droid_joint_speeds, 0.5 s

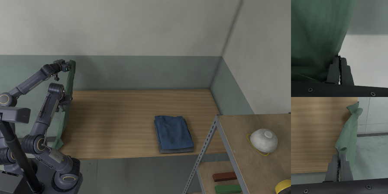R joints -108 40 -106 84 24 91 -15, 356 -55 462, 28 9 -96, -32 95 0, 4. L joints 9 53 70 55 85 -43 -151, 761 71 493, 92 -28 -29, 29 96 0, 3. Torso joints 519. Base. Camera -580 -675 1603, 71 9 -70, 19 -98 8

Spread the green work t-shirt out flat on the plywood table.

[0.00, 0.00, 0.00, 0.00, 0.00, 0.00, 0.00, 1.00, 0.00, 0.00, 0.00, 0.00, 0.00, 0.00, 0.00, 1.00, 0.000, 0.055, -0.168, -0.004]
